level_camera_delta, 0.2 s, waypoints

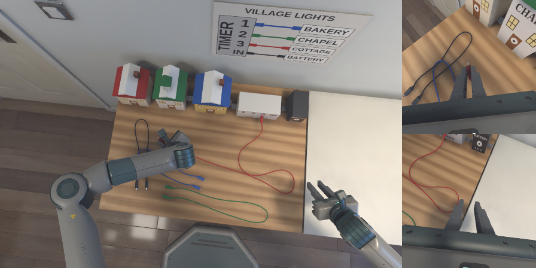R 403 1056 20, -8 86 51, 99 0 15, 28. L -173 1107 196, -40 85 33, 64 0 77, 11. Base. Camera 1166, -2 98 20, 100 2 0

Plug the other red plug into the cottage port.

R500500500 L457494532500532500489 B500500500
